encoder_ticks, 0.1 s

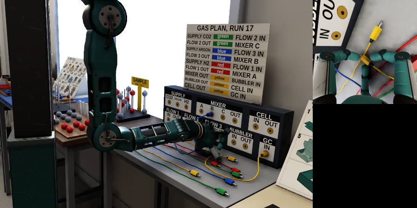R joints -7 -7 101 36 -17 143, 531 95 11, 62 20 -76, -72 -23 -65, 30, tips 0 -23 136, 20 12 136, -20 12 136. Torso joints 725. Base. Camera -50 -882 456, 31 93 -22, 95 -31 3
1963,1974,3195,2460,1852,3677,30,0,-23,136,20,12,136,-20,12,136,725,0,0,2048

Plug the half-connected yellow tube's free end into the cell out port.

1964,1975,3190,2469,1852,3668,30,0,-23,136,21,12,137,-21,12,136,725,0,0,2048
